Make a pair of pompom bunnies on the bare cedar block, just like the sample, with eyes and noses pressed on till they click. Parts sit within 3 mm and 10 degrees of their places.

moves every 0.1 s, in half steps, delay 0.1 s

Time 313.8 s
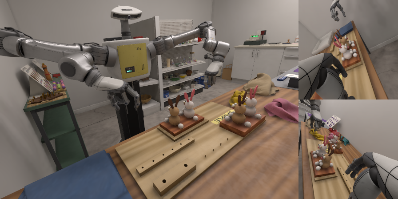C523 R471558379521597515596482480067t512509634i526592635m507592635r489544571e356489404 L583573455499600499565501576031t514482623i516416625m507453580r489457571e606492554

hold
hold
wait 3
L497498501
hold
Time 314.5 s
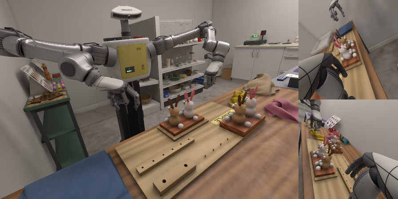C523 R471558379521597515596482480067t512509634i526592635m507592635r489544571e356489404 L583573455500600500565500576031t514482623i516416625m507453580r489457571e606492554

hold
hold
hold
hold
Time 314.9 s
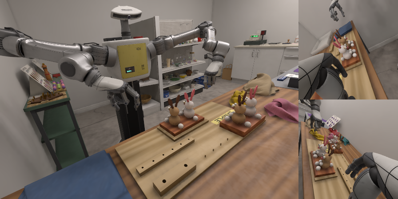C523 R471558379521597515596482480067t512509634i526592635m507592635r489544571e356489404 L582573455500600500565500576031t514482623i516416625m507453580r489457571e606492554

hold
hold
hold
hold
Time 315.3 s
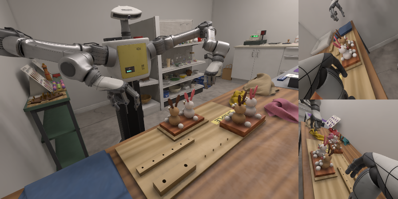C523 R471558379521597515596482480067t512509634i526592635m507592635r489544571e356489404 L582573455500600500565500576031t514482623i516416625m507453580r489457571e606492554

done
